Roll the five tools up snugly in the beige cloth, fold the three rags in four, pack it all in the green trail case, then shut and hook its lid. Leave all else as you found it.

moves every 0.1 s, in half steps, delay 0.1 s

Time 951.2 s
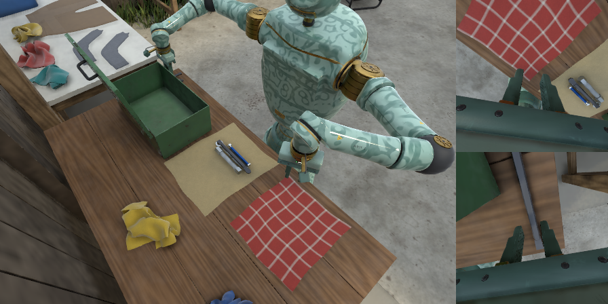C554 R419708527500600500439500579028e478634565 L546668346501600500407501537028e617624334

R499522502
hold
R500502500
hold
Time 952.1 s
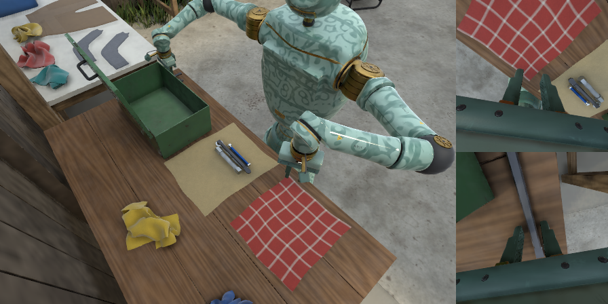C554 R419714528500600501439500580028e477635564 L546668346501600500407501537028e617624334

R500510500
R502510501
R500498500
hold
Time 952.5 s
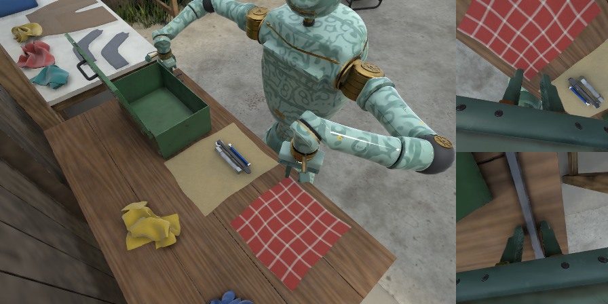C554 R419715527499600500440500580028e477635564 L546668346501600500407501537028e617624334

R500500500
hold
hold
hold
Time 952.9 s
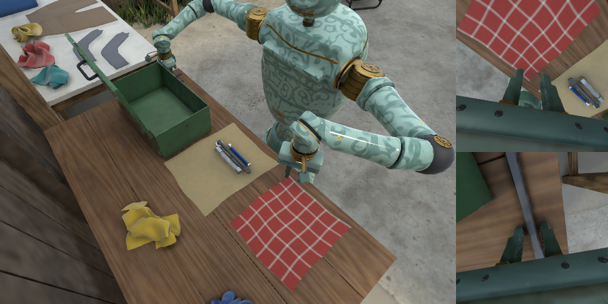C554 R419715527500600500439500580028e477635564 L546668346501600500407501537028e617624334

R502498501500500500472
hold
hold
R500498500
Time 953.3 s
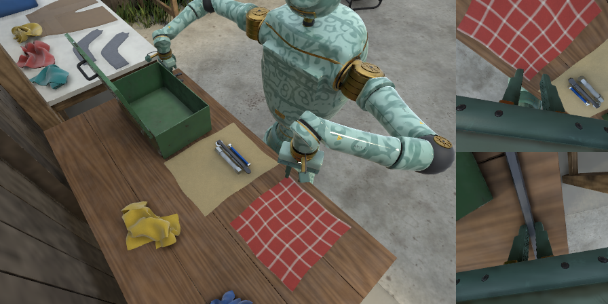C554 R419715527500600500439500580013e477635564 L546668346501600500407501537028e617624334

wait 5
R500496500
hold
hold
hold
R501476503
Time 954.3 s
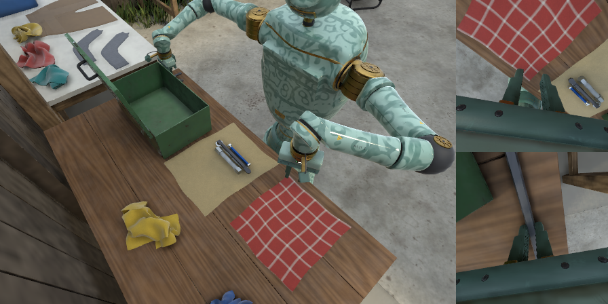C554 R419715527500600500439500580013e477635564 L546668346501600500407501537028e617624334

R502450505
R501426507
R504410506
R507400504501496498500
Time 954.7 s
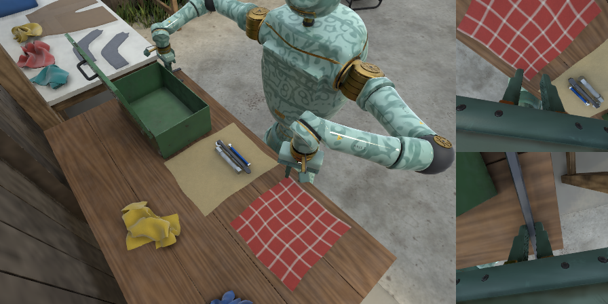C554 R419706528500600500439500580013e480634566 L546668346501600500407501537028e617624334

R511398501501494498500
R513400497500494500500
R516406495500492500500
R520424488501486498500
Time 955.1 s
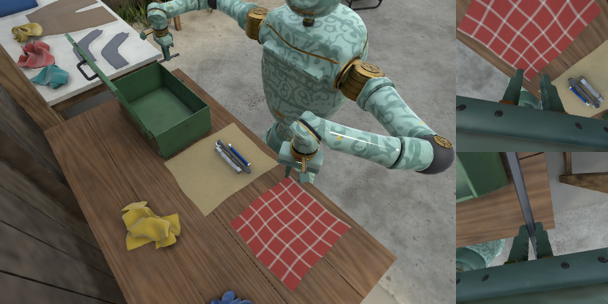C554 R421684529499600500437500578013e482632568 L546668346501600500407501537028e617624334

R525442477501480498500
R539454459500474500500
R552462441500470500500
R564468427500470500500
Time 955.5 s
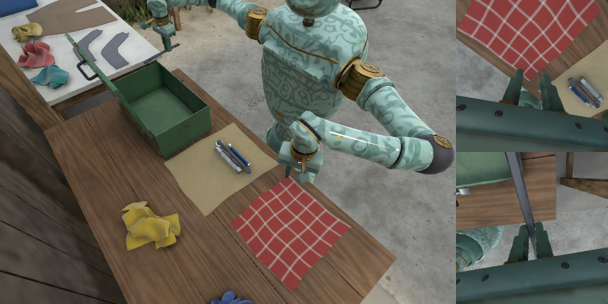C554 R427671524500600500427500568013e482631568 L546668346501600500407501537028e617624334

R568474418501468498500
R568482418499468497500
R565490421498468499500
R563494424498470499500
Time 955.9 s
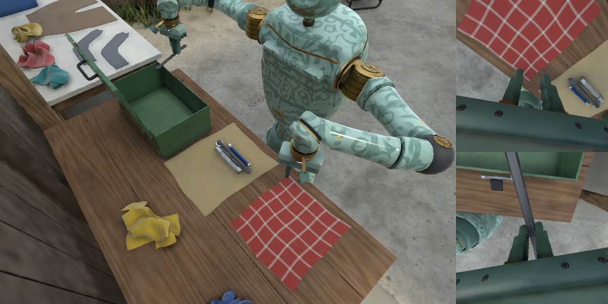C554 R440666507500600501413499549013e479630566 L546668346501600500407501537028e617624334

R561498423498470499500
R559498423499472497500
R559498424499472497500e458488454 Le501500498
R559498423498470499500e456484444
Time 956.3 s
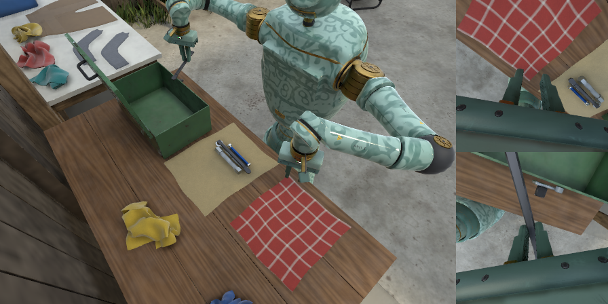C554 R453665491500600501404500529013e472630559 L546668346501600500407501537028e617624334

R559498423497470501500e456484437
R559500423498470499500
R558500422498472499500
R556500421498472499500
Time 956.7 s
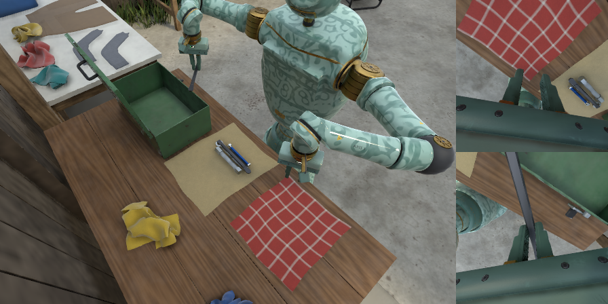C554 R465665475499600501400499508013e462627546 L546668346501600500407501537028e617624334

R557498423499470497500
R554498424498470499500
R552500423498472499500
R551502421498474499500
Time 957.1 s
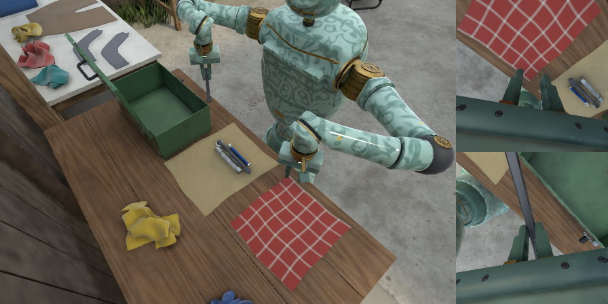C554 R477665459499600501401500486013e454625526 L546668346501600500407501537028e617624334

R549504417498474499500
R545510411500474500500
R539516405500476500500
R532524402498478499500
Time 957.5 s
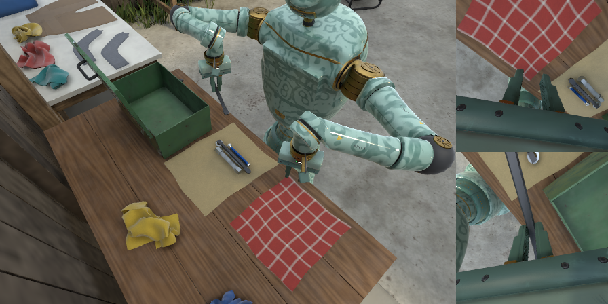C554 R487666442499600501405500468013e451624503 L546668346501600500407501537028e617624334

R526530401496476498500
R520534407498476499500
R517538419498478499500
R513544435497480501500
